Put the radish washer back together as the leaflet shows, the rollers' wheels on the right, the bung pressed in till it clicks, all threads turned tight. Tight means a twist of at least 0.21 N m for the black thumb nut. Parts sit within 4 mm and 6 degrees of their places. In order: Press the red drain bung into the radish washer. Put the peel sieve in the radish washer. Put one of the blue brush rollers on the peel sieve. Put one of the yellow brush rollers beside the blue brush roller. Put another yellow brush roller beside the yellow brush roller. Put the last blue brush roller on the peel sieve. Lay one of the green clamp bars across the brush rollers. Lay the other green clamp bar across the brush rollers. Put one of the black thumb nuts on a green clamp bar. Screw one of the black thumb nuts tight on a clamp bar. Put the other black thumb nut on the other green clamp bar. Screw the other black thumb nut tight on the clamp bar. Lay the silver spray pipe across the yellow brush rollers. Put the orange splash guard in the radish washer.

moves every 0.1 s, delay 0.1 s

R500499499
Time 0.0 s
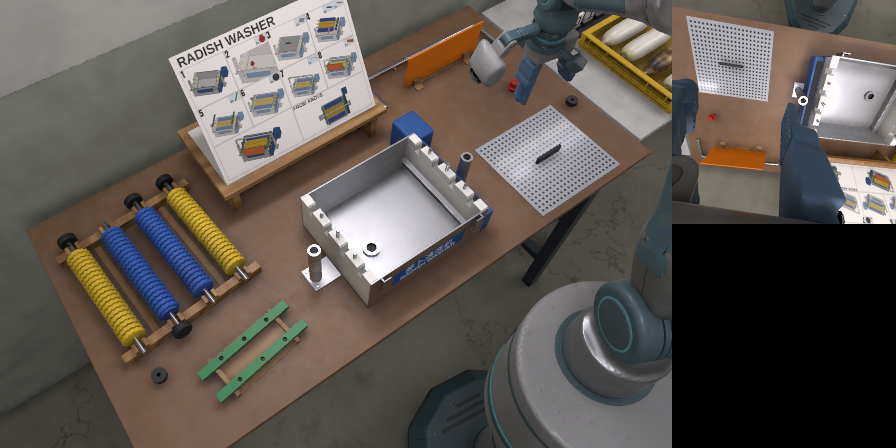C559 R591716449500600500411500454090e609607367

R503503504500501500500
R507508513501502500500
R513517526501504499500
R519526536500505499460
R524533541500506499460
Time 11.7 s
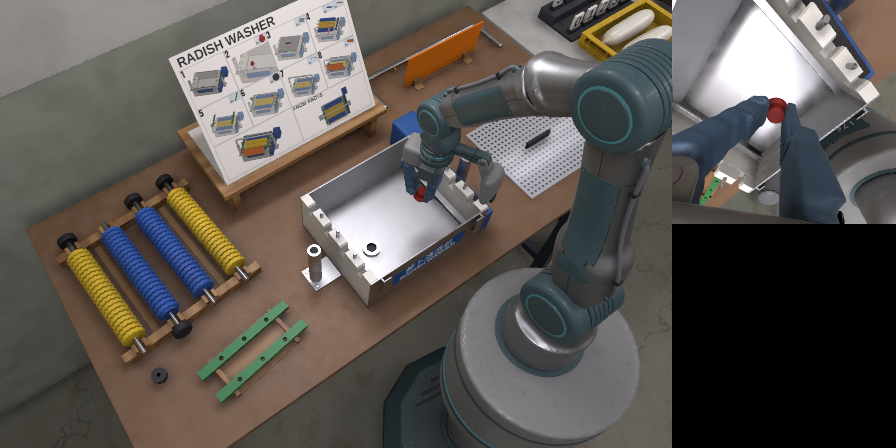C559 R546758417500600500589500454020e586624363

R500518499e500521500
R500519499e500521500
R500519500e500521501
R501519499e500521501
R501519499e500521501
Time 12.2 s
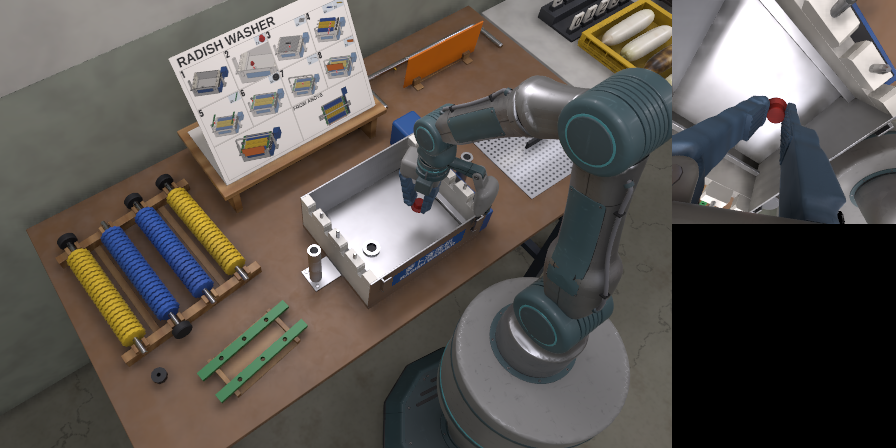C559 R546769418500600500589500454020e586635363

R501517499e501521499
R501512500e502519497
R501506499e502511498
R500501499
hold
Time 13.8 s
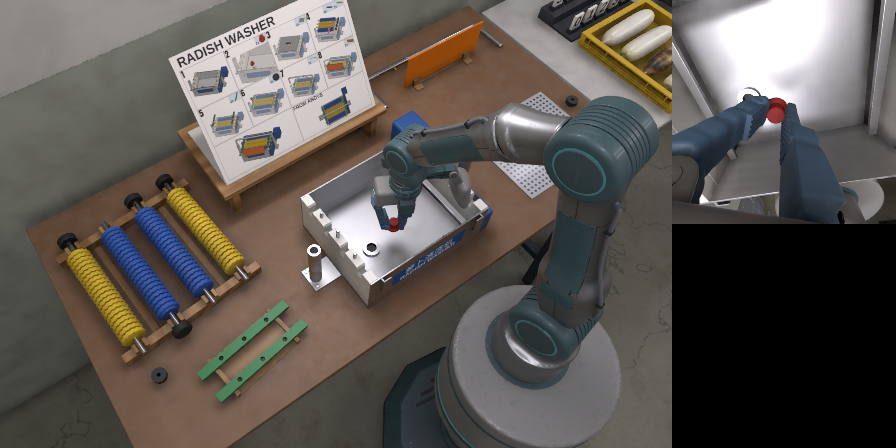C559 R531773408500600500598500519020e583645360

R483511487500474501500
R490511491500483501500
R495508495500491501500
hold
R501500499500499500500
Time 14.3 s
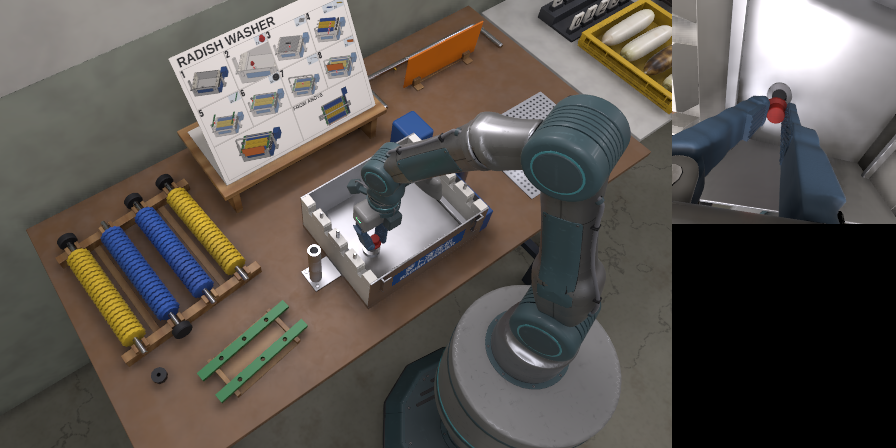C559 R522778403499600500581500558020e576646362

hold
R501499500
R501500501
R501502501502501500500
R500504502503500500500
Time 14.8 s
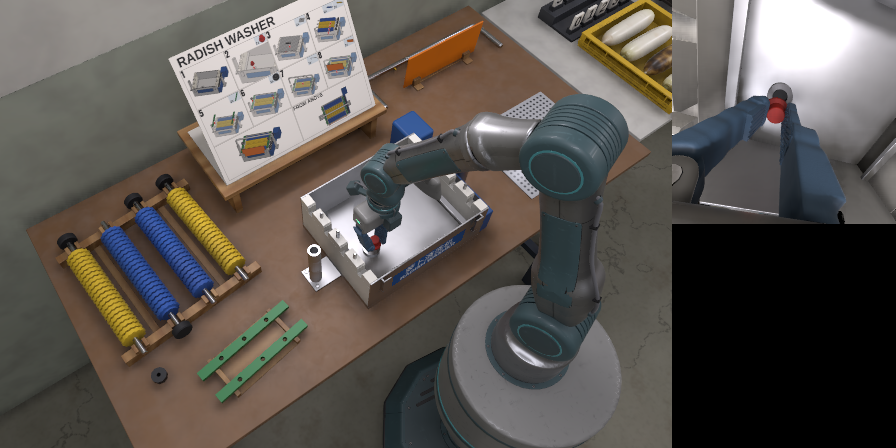C559 R522779403500600500581500559020e576647362

R500504502503500500500
R500504502503500501500
R500505501503500501500
R500505501503500500500
R500504501503500500500
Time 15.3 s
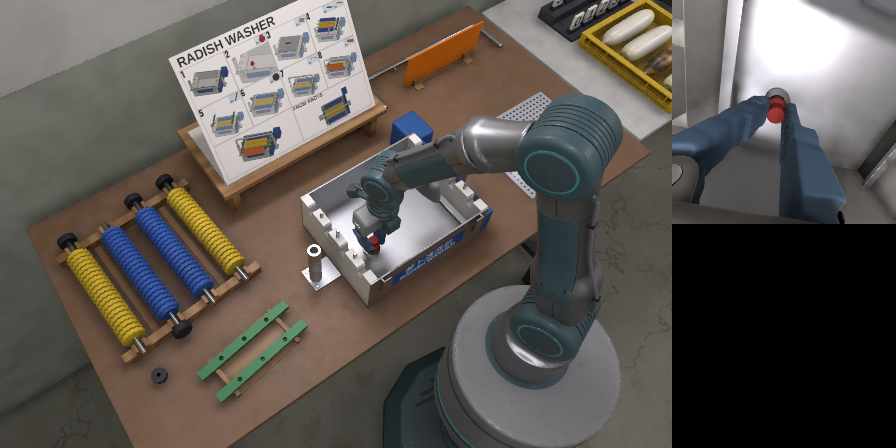C559 R521782404499600506581498559020e574647363

R501504501
R501504500
R501505500
R501505500
R501506500
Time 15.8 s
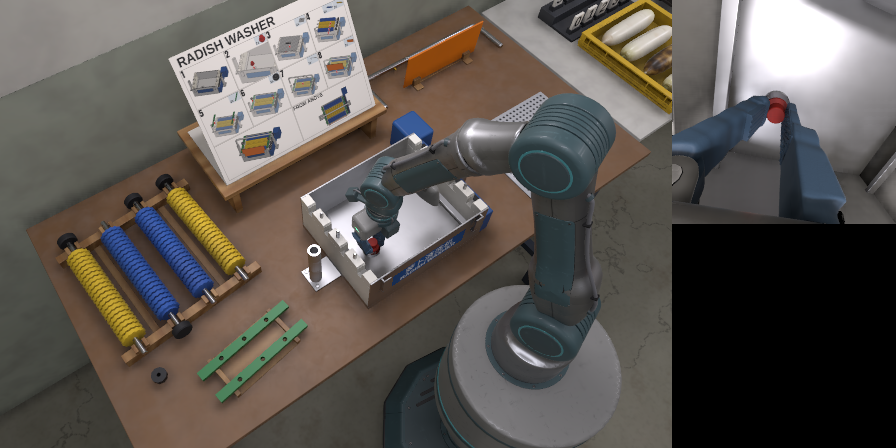C559 R521784404499600508581496559020e573648363

R501508500
R501510500
R501511500
R501513500
R501515500
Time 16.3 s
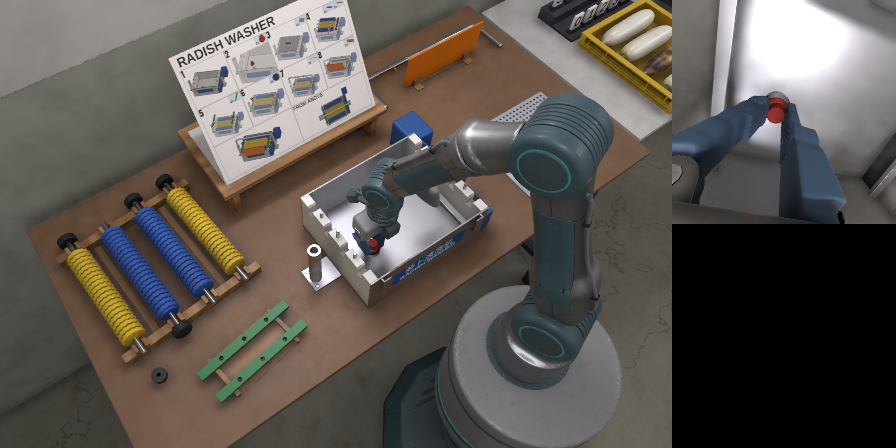C559 R521785404498600508581497559019e572648364

R500499500500500500500
R501499499
hold
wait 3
R502498499500500499500
R502497499
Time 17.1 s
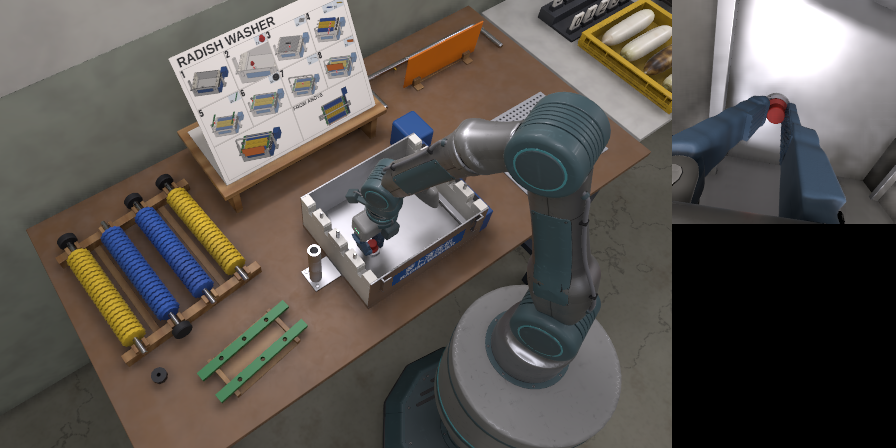C559 R521786404498600508581497559020e572648364

R502496499
hold
hold
R502497499500500499516
hold
R503498499
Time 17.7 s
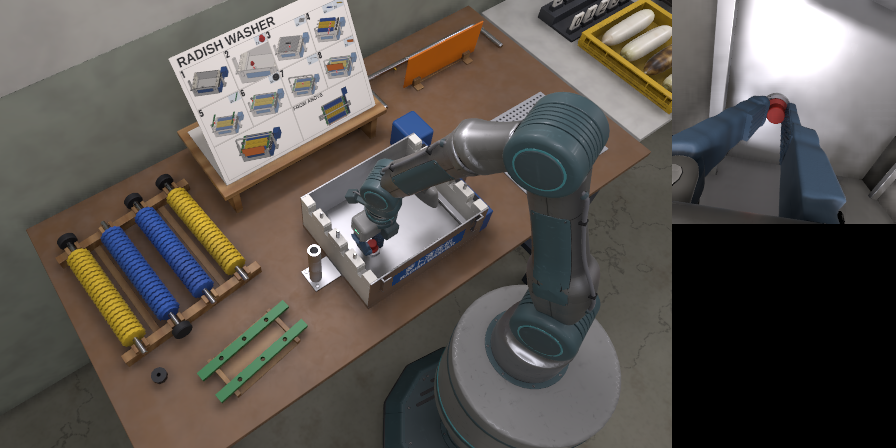C559 R521786404499600508581496559020e572648364

R503496500
R503489501
R502480502
R503476503500501501500
R505476507500503501500
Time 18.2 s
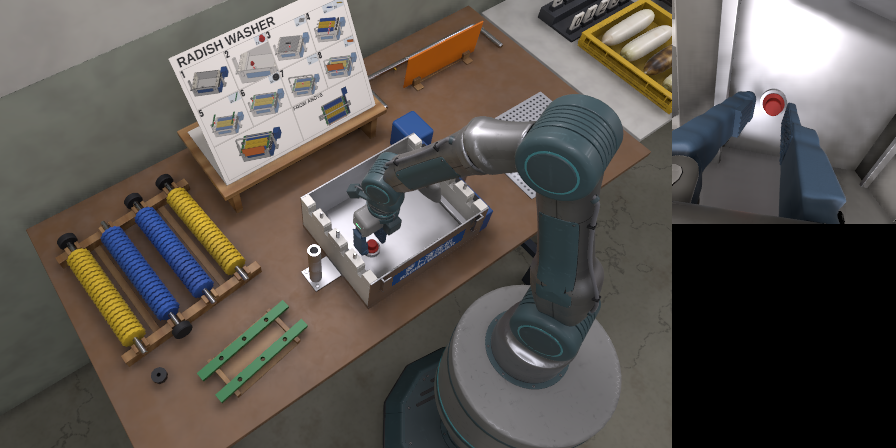C559 R522780405499600508581496559036e575647362

R511475520501509502500
R517472533501516503500
R525470543501520504500
R530469547502522504500
R535471547502523504500
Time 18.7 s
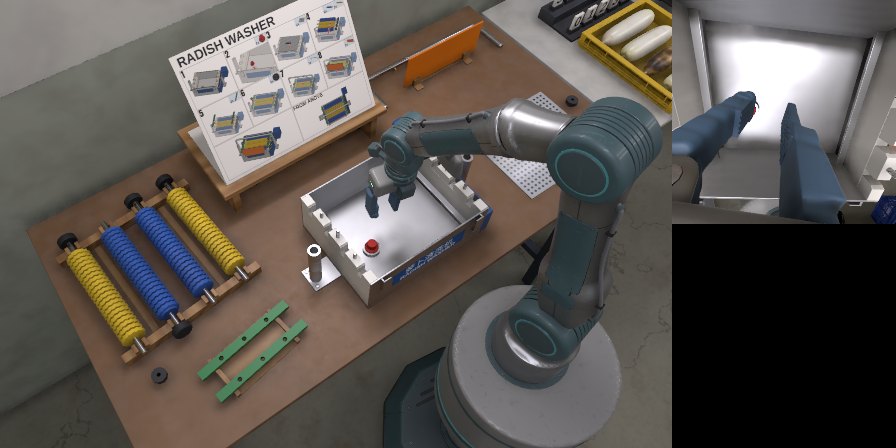C559 R530766421495599510593501537036e584645360

R538473547502524503500
R542477546501524503500
R544481544501523502500
R548486541501523502500
R552491539501522501500
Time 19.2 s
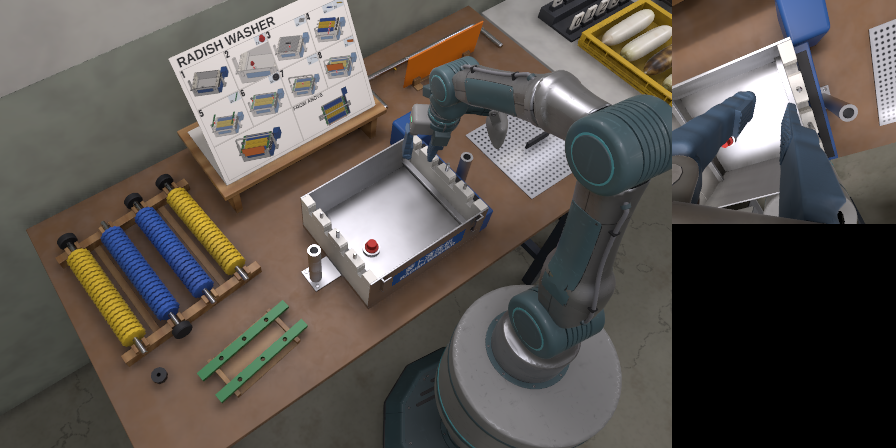C559 R551754446494599513600507495036e591644361

R555496537500521501500
R556501534499521500500
R558508530498520500500
R559512526498519500500
R560516521498518499500
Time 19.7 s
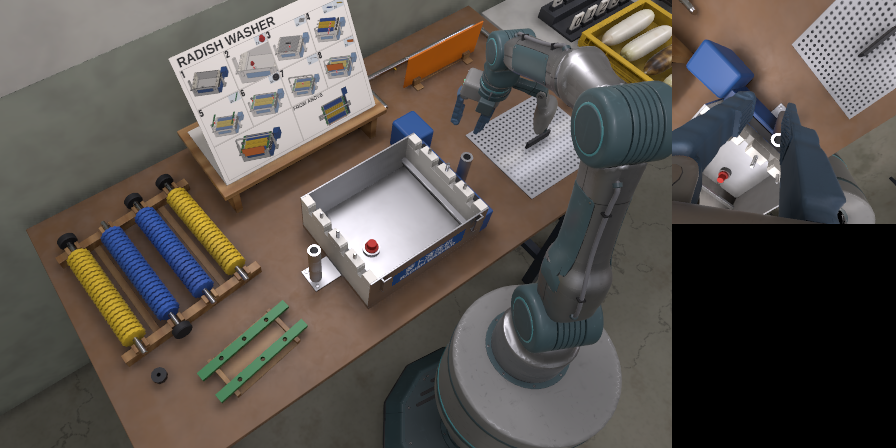C559 R580755465496599512590509458036e594646371

R560520517497518499500
R560524512497517499500
R559526508496516499500
R558528503496515499500
R556530500496514499500
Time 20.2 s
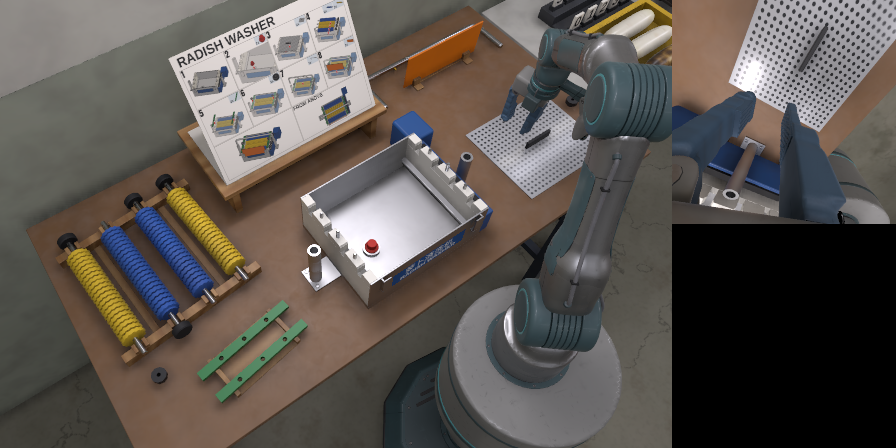C559 R612766473498600506573505432036e603651386

R549528497497512499500
R540525495497510499500
R528519494498507499500
R517513495498504499500
R508506497499502499500
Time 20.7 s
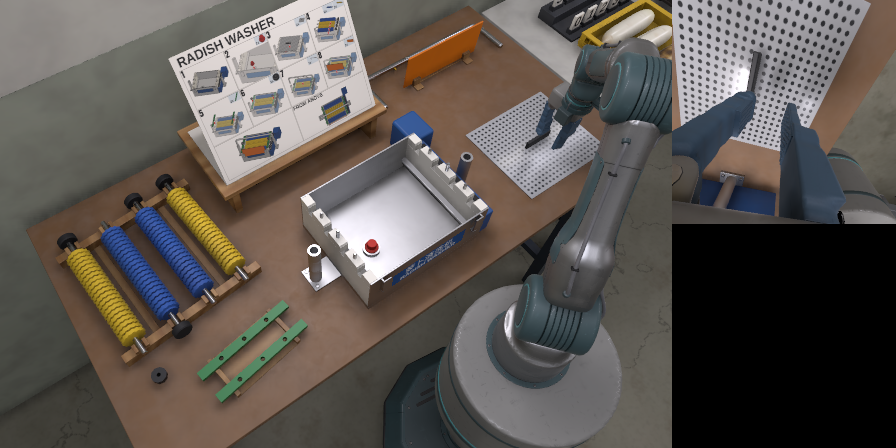C559 R633780472499600501559501419036e613658397

hold
hold
hold
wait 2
R498499499
hold
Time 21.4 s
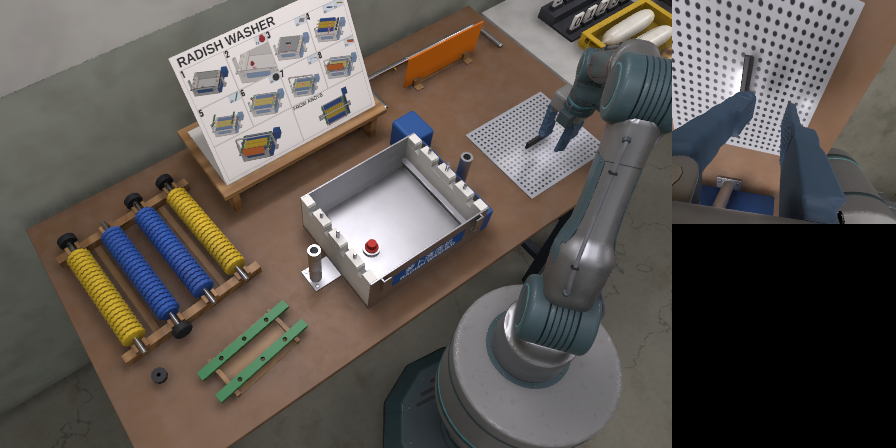C559 R635781472500600500558500419036e614659398

hold
hold
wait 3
R497495508501499500500
R493491517502498500500
R490490524501498499500
